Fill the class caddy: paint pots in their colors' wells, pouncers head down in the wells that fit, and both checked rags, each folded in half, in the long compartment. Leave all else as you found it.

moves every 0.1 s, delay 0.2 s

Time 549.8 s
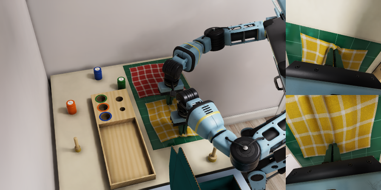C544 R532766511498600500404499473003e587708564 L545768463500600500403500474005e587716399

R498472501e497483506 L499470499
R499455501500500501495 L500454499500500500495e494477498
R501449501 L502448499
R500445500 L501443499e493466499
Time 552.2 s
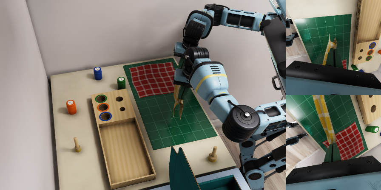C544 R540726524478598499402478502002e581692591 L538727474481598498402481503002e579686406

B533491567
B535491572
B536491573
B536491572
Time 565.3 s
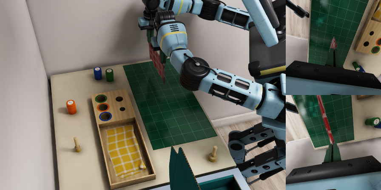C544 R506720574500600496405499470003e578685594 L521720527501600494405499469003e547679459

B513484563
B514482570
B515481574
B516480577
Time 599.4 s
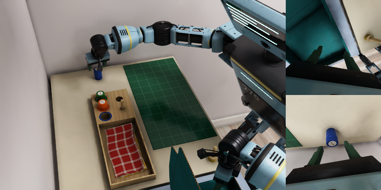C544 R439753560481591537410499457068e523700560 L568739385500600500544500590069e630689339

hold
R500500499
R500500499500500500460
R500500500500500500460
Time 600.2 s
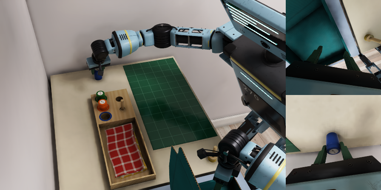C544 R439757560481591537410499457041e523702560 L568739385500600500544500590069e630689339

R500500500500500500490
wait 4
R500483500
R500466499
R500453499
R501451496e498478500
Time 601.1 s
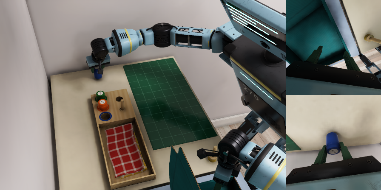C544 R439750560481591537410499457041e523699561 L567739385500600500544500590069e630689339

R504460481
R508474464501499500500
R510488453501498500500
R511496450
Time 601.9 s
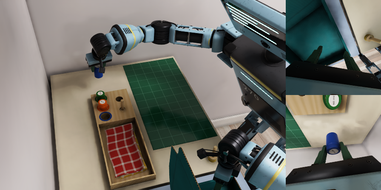C544 R446733530480591537411499454041e520693552 L568739385500600500544500590069e630689339

R512500448
R512501448500498500500
R511501448
R511501448500499499500
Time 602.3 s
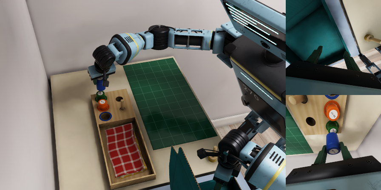C544 R451733508479591536412499452041e517694540 L568739385500600500544500590069e630689339

R512503450500498499500e499499464
R511508456500498500500e500500468
R507517470
R504526485
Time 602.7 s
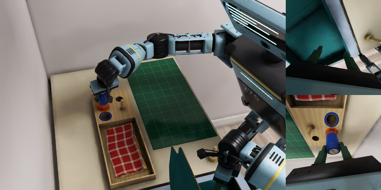C544 R456735486479591536413500450041e516694525 L568739385500600500544500590069e630689339

R501528495
R500523499
R500513500
R500505500
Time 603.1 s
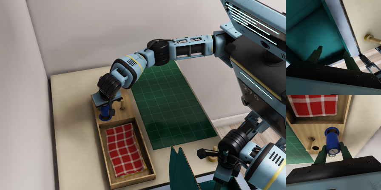C544 R456745482479591536413500450041e517699521 L568739385500600500544500590069e630689339

hold
hold
hold
R499502501499500500500
R499504502
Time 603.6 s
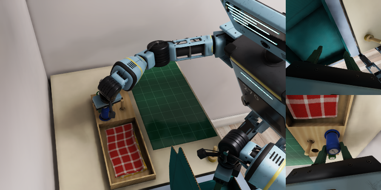C544 R456747482479591536413500450041e517700522 L568739385500600500544500590069e630689339

R499506502
R499507501
R500510500
R500514500
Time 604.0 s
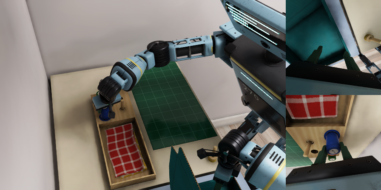C544 R456749483479591535413499450041e517701522 L568739385500600500544500590069e630689339

R500514500
R500510500
R500505499
hold
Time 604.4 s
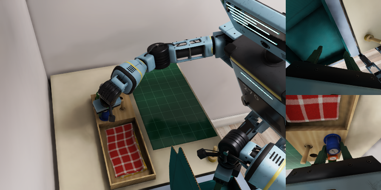C544 R456755483479591535413499450041e518704522 L568739385500600500544500590069e630689339

hold
hold
R500500501500500500514
hold
hold
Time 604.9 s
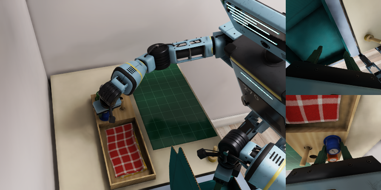C544 R456755483479591535414499450045e518704522 L568739385500600500544500590069e630689339

hold
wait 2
R501482499
R504466498500499500487e497483505
R517466492499494499500e497484512
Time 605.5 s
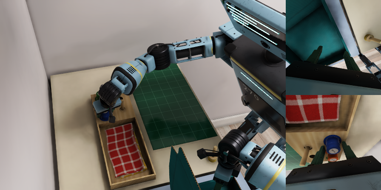C544 R456755483479591535413499450055e517703522 L568739385500600500544500590069e630689339

R533477485498488496500
R543488480498485495500e499495515
R548497478499484495500e499490512
R550500477499483494500e499483509
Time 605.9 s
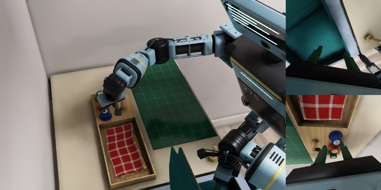C544 R466742478477593530420500440042e517698528 L568739385500600500544500590069e630689339

R551501476498483494500e499485504
R551502477498483494500e499491499
R551501476498483494500e499491495
R551501476498483493500e500493492
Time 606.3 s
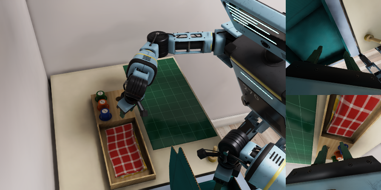C544 R487742469477595523438504422042e516693530 L568739385500600500544500590069e630689339

R552500476498483493500e500498488
R552501476498482494500e500502486
R552502477498483494500e501504482
R551500477498483494500e502503479
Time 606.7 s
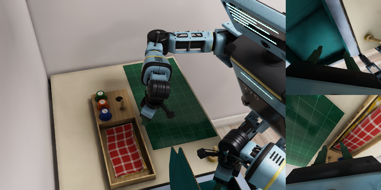C544 R509742459481597515461507408042e516692525 L568739385500600500544500590069e630690339

R552501477498483494500e503504475
R551502477498483494500e503505475
R551500477498483494500
R551500478498483494500
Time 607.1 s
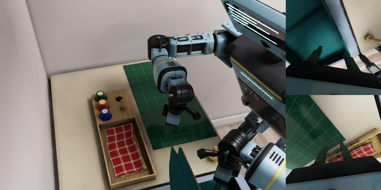C544 R531743449485599508486506401042e517693516 L568739385500600500544500590069e630689339

R551500477498483495500
R552501477498483495500
R551501478498483494500
R542500482499486495500
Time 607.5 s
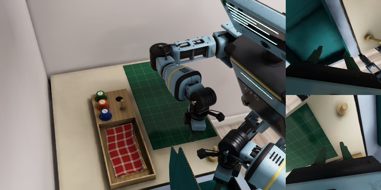C544 R553743439492600503512504401042e521696501 L568739385500600500544500590069e630689339

R532500486499489496500e510500477
R522500491499493497500
R514499495499495498500
R506499497
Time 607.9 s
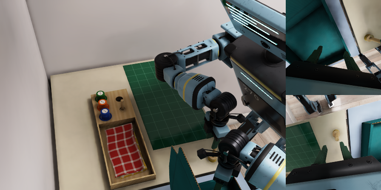C544 R570743432498600500531501405042e525696491 L568739385500600500544500590069e630689339

R502501499
hold
hold
hold
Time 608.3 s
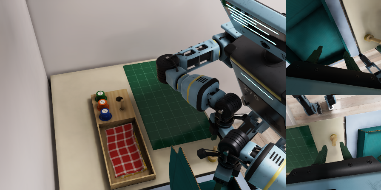C544 R573743431499600500534500406042e526697490 L568739385500600500544500590069e630689339

R498514498
R497527497
R498530498501500500500
R500526499
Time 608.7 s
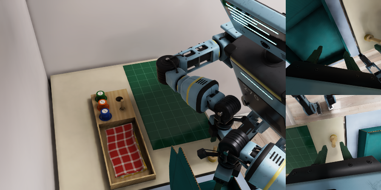C544 R572749430499600500534500406042e526700490 L568739385500600500544500590069e630689339

R500515499
R500505500
hold
R500500500500500500460
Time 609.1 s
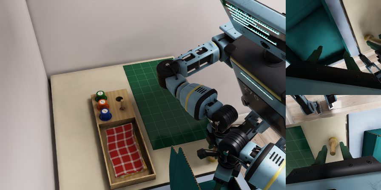C544 R572756430499600501534501406042e527704490 L568739385500600500544500590069e630689339

R500500500500500500460
R500500500500500500461
hold
hold
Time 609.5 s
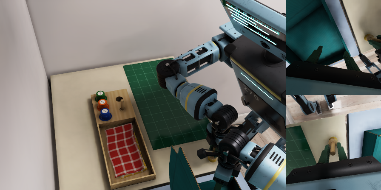C544 R572756430499600501534501406014e527704490 L568739385500600500544500590069e630689339

hold
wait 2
R500482500
R498466502
R488463510
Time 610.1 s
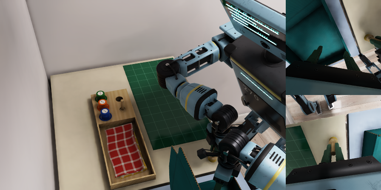C544 R572753430499600501534501406013e526703490 L568739385500600500544500590069e630689339

R476470519500500500500e486480526
R465482527
R459493531
R458500534
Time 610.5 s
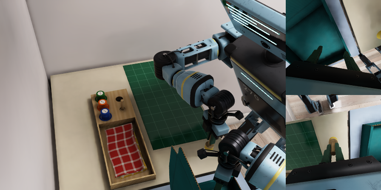C544 R563740437499600500534500406013e521695500 L568739385500600500544500590069e630689339

R457500534
R457500534
R457501534
R457501534e499497548
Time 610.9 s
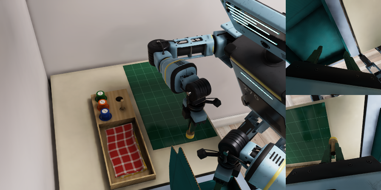C544 R544740452499600500534500406013e517696522 L568739385500600500544500590069e630689339

R457500533e502496545
R457499533e504497542
R457500533500500500500e506498539
R458500533e507498535
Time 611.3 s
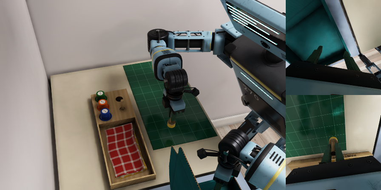C544 R526740466499600500534500406013e517695541 L568739385499600500544500590069e630689339

R457499534e509499534
R457500534e509499529
R457500534e509498526
R458501534e508497522
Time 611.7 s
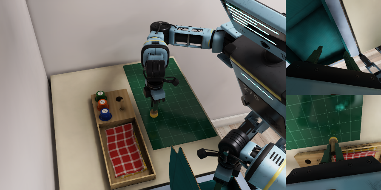C544 R507740481500600500534500406013e521694556 L568739385499600500544500590069e630689339

R458500533
R458500533
R457500533
R458500534
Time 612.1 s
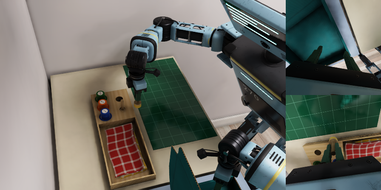C544 R489740495500600500534500406013e524693563 L568739385500600500544500590069e630689339

R460501532499500501500
R469508524
R481514514
R492512505
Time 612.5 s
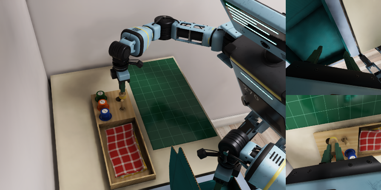C544 R473741509499600499534499406013e524694565 L568739385500600500544500590069e630689339

hold
R500501500
hold
hold
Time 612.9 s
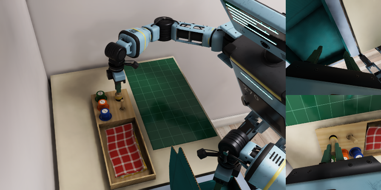C544 R471745510499600499534500406013e524695565 L568739385500600500544500590069e630689339

hold
R502502500
R504504501500500501500
R503506501
R501507501
R500511500e500500500
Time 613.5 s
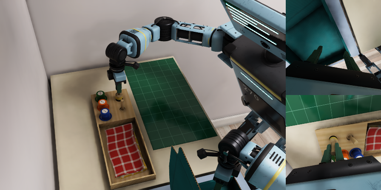C544 R472746510498600499534500406013e525696566 L568739385500600500544500590069e630689339

R500514500
R500515500
R500511500
R500506500
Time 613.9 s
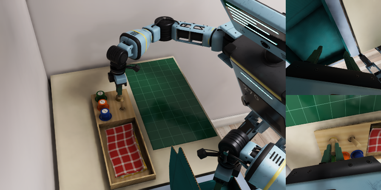C544 R472751510498600499534500406013e525697566 L568739385500600500544500590069e630689339

hold
hold
hold
R500500500500500500515
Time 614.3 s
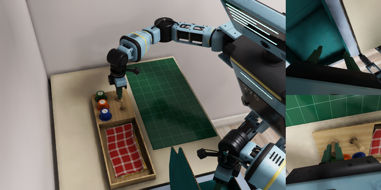C544 R472753510498600499534500406013e525697566 L568739385500600500544500590069e630689339

hold
hold
hold
hold
hold
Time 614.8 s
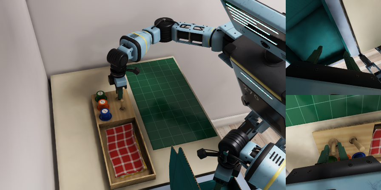C544 R472753510498600499534500406028e525697566 L568739385500600500544500590069e630689339

R500485500
R501470499
R504460499
R510460498500500500540
R523468496500500500540
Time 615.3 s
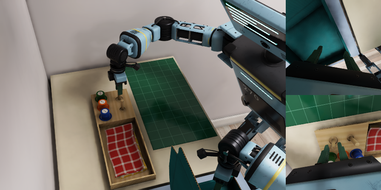C544 R472742510498600499534500406028e525694566 L568739385500600500544500590069e630689339

R536480494500500500540e508491515
R542488493500500500540
R541491493501500499540
R533494494501500499538
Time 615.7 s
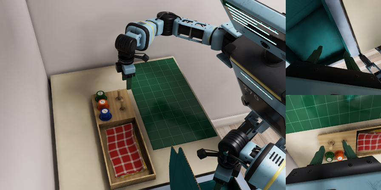C544 R486732508497600499534500406072e528690572 L568739385500600500544500590069e630689339

R522497496
R511499498
hold
R501500500
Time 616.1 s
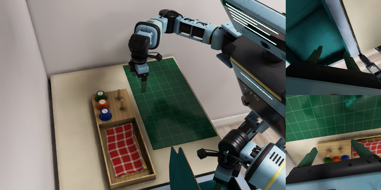C544 R496730506497600500534501406110e529690574 L568739385500600500544500590069e630689339

hold
hold
hold
hold
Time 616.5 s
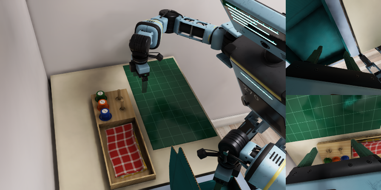C544 R496730506498600500534501406110e529690574 L568739385500600500544500590069e630689339

hold
hold
hold
hold
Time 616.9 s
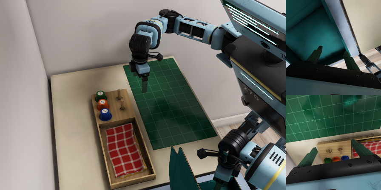C544 R496730506498600500534501406110e529690574 L568739385500600500544500590069e630689339

done
